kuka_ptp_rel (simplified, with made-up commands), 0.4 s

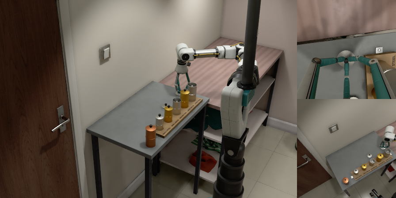R joints 78 74 -79 110 85 -88 -103, 518 -438 24, 0 0 -100, -76 65 0, 8, tips 0 -11 198, 8 5 198, -8 6 198. Torso joints 325. Base. Camera -365 1523 1223, 43 -75 -51, -87 -50 0

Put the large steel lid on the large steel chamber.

PTP_REL {A1 2.18, A2 0.28, A3 1.78, A4 0.56, A5 1.95, A6 -3.41, A7 0.15}
GRIP(26.7)
